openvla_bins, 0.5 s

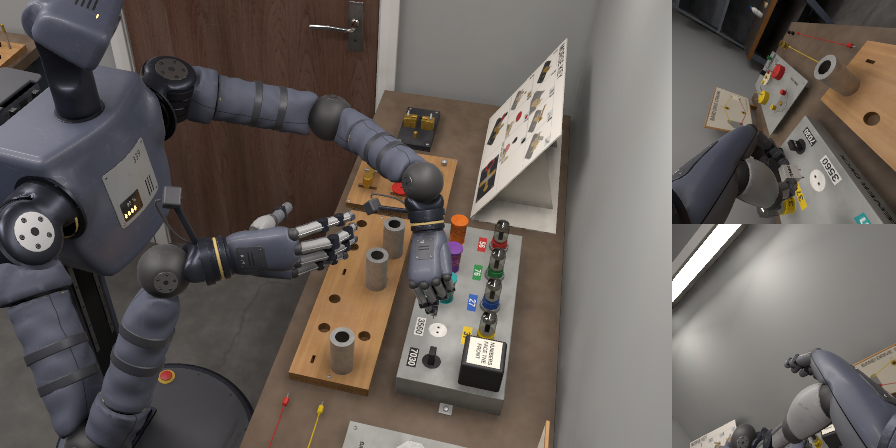R -29 -13 1040, 63 -41 66, 77 17 -62, 96, tips 15 -12 123, 21 106 124, 4 106 125, -13 107 122, -28 104 102. L 178 143 1326, 34 76 56, 27 -65 72, 7, tips 15 -32 124, 15 -63 125, 6 -45 63, -10 -43 56, -22 -41 51. Base. Camera 1072, 0 -74 -67

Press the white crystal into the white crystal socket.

128 128 128 128 128 128 255 128 128 128 128 128 128 128 128 128 128 128 128 128 128 128 135 144 144 128 128 128 0 128 128 128 128 128 128 128 128 128 128 128 128 128 128 128 128 128 128
